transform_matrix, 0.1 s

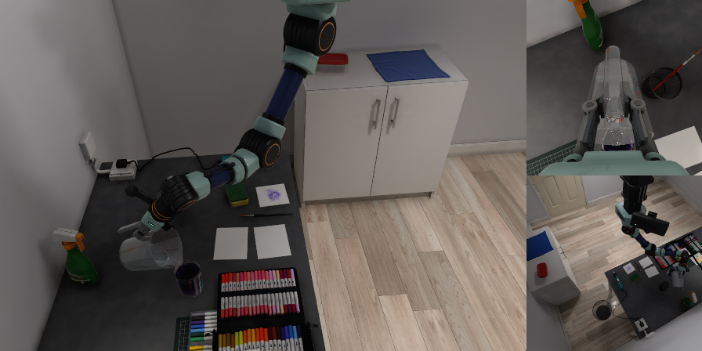R 512 328 220, 59 -25 -77, -38 -92 0, 19. Base. Camera 214 1187 1107, -4 -76 -64, -100 8 -4
matrix: 0.711 -0.382 0.590 0.512 -0.291 -0.924 -0.247 0.328 0.640 0.003 -0.768 0.220; gripper: 0.019
base: 0.000 0.000 0.000

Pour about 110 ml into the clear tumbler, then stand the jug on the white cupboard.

matrix: 0.730 -0.390 0.561 0.515 -0.305 -0.921 -0.242 0.327 0.611 0.006 -0.792 0.220; gripper: 0.000
